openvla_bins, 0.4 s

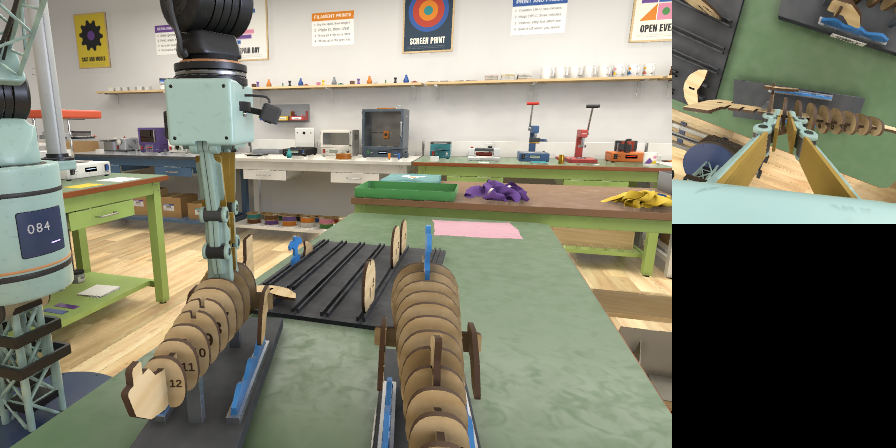R -158 54 629, 0 98 21, -3 21 -98, 13. Camera 363, 0 -98 -22

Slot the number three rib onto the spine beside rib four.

129 112 126 128 128 128 19
